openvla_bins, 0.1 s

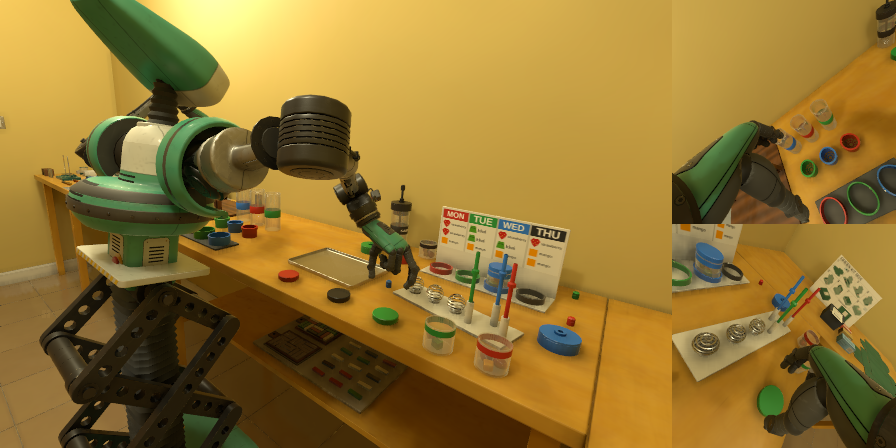R 124 123 794, -4 97 25, 86 16 -48, 72, tips 15 3 124, 24 90 125, 6 91 125, -10 40 66, -22 39 59. L -478 -290 1288, -5 97 25, -65 17 -75, 96, tips 15 12 123, 21 -106 124, 4 -106 125, -13 -107 122, -28 -104 102. Base. Camera 408, 5 -97 -25

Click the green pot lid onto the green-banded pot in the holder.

127 128 125 127 140 131 192 128 128 128 128 128 128 128 128 128 128 128 128 128 128 128 128 128 128 128 128 128 255 128 128 128 128 128 128 128 128 128 128 128 128 128 128 128 128 128 128
